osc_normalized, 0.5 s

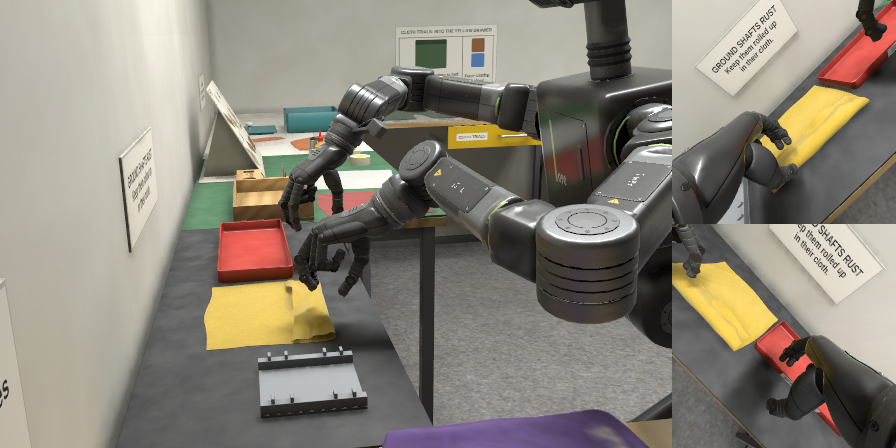R 524 -134 882, 0 1 -100, 95 31 0, 60, tips 15 9 124, 24 84 126, 6 84 125, -10 40 66, -21 39 60. L 517 129 857, 24 -4 -97, -95 19 -24, 29, tips 15 -25 124, 24 -69 126, 7 -69 125, -10 -41 66, -22 -39 58. Base. Camera 571 1098 1212, -7 -96 -26, -100 8 -3

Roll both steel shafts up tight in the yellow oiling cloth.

[0.000, -0.005, 0.000, 0.000, 0.000, 0.000, -0.25, 0.000, 0.000, 0.000, 0.000, 0.000, 0.000, 0.000, 0.000, 0.000, 0.000, 0.000, 0.000, 0.000, 0.000, 0.000, -0.069, -0.056, 0.002, -0.031, -0.090, 0.132, 0.39, 0.000, 0.000, 0.000, 0.000, 0.000, 0.000, 0.000, 0.000, 0.000, 0.000, 0.000, 0.000, 0.002, 0.000, 0.006, 0.000, 0.000, 0.000]
